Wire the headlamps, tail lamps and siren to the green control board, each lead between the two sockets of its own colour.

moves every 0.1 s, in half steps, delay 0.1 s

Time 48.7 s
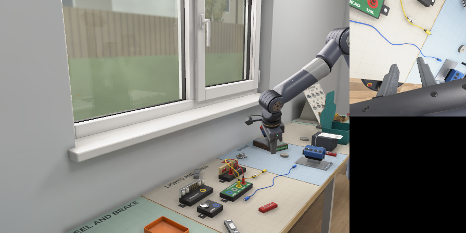C513 R597601533520591538489464593036e653495520

R491536563494456443500
R489540563494456443500
R489548567494456445500
R490560571494460447500
R493566566496470459500
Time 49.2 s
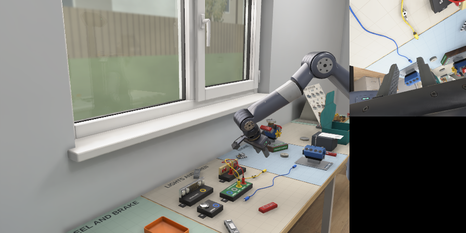C513 R593615553550572548436493577036e631521527

R499568548498482480500
R503558528499492492500
R505540513
R506524505
hold
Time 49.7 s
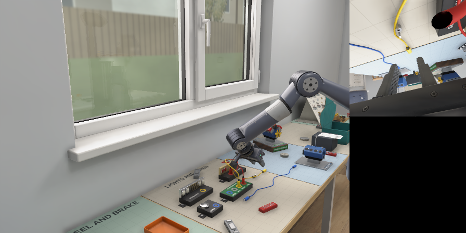C513 R593628560554567552430501571036e625533530

R502500500
hold
hold
R511506511500498500490
R522514522
R529522531500498502500
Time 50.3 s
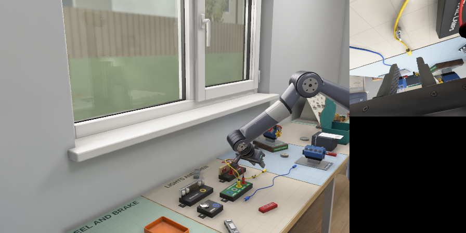C513 R594630562553567552429500571026e625533531

R533528534500498502500
R531532531
R525532527
R516526516
R511518509
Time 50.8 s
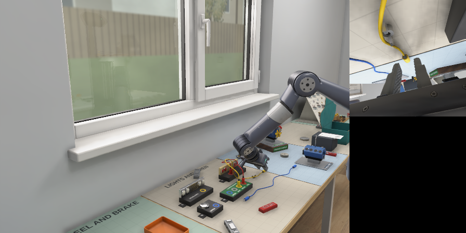C513 R601638570552567553429500570026e625534535

hold
hold
R502498500502498500475
hold
R502500500500500500500
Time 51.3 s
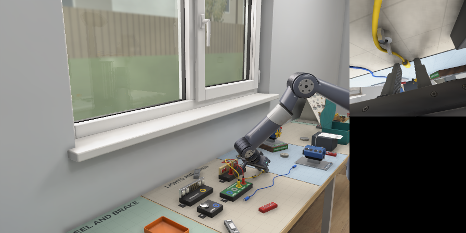C513 R602640571552567553428500570024e625535536

hold
hold
hold
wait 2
R504476500
R506450501
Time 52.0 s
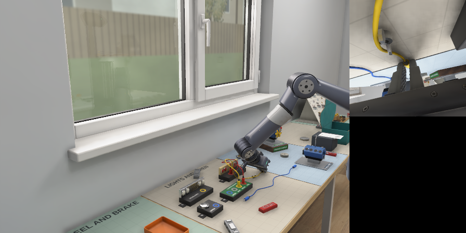C513 R602640571552567553428500570010e625535536

R508414499500500502500
R506388497502502504500
R497376492507504511500
R489374487512508519500
R476374477516512534500
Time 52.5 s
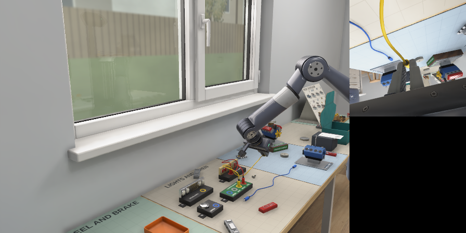C513 R602617570549568554429495571010e633517534

R465380470519516544500
R450392460520522554500
R433402453519526564500
R417422445515526568500
R410442440511526568500
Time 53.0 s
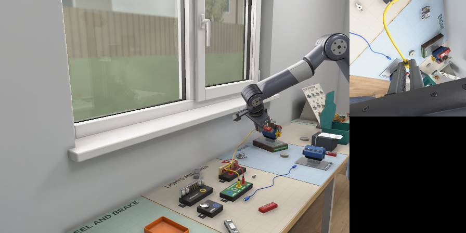C513 R590585560526576560454455577010e648499527

R402460435505528567500
R397474433501528568500
R397494433495528566500
R395508430491528567500
R397526431485528565500
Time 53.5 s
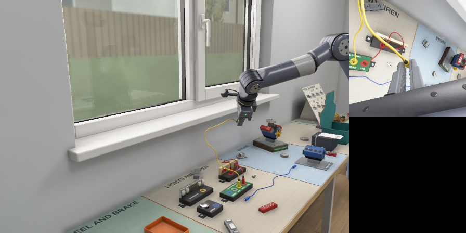C513 R560576540489580559517443581010e645503518

R399540431481528564500
R408558436477526562500
R418576441474522558500
R433596451475518548500
R448610460478514536500
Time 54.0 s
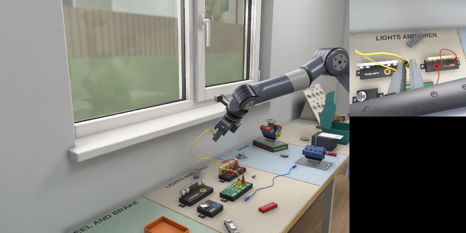C513 R536588523461577550557478579010e637514512

R465620470485510525500
R478624482490506515500
R489612491
R496590498
R500560500
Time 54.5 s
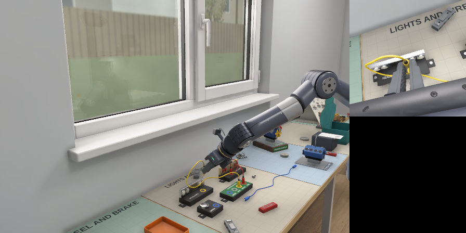C513 R527619515450574544566500575010e628533508

R502538500
R502516500
R504506500
hold
hold
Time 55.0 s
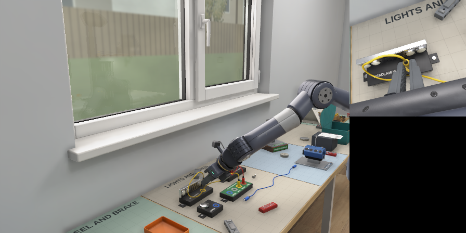C513 R527629515450574544566500575010e626540507

R500502502
R500508504
R500512504
R500510502
R502510500
